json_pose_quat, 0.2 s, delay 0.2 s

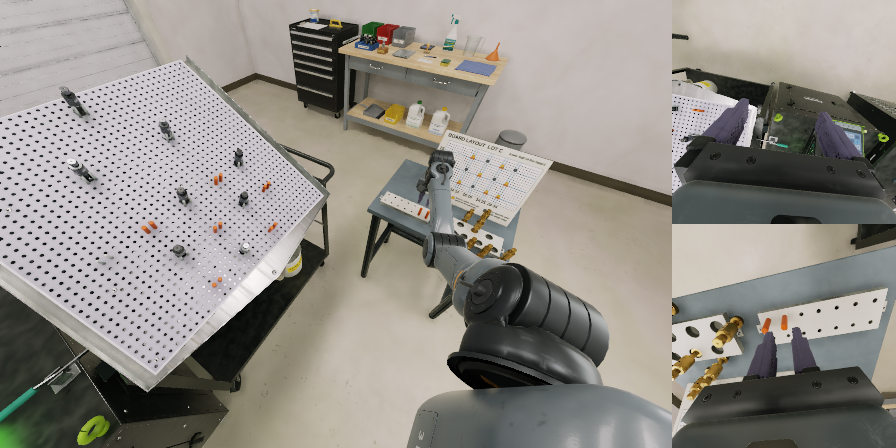R 208 -830 913, -3 -3 -100, 100 -8 -2, 24. L 383 261 1338, 0 0 -100, 0 100 0, 94. Base. Head -60 52. Camera 198 -65 1611, 31 -53 -79, -86 -51 0
{"right": {"position": [0.208, -0.830, 0.913], "rotation": [0.001, 0.734, 0.679, -0.019], "gripper": 0.024}, "left": {"position": [0.383, 0.261, 1.338], "rotation": [0.000, 0.000, 1.000, 0.000], "gripper": 0.094}, "base": [0.000, 0.000, 0.000], "head": [-1.040, 0.912]}

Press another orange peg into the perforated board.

{"right": {"position": [0.206, -0.832, 0.893], "rotation": [0.001, 0.731, 0.683, -0.001]}, "head": [-1.038, 0.912]}
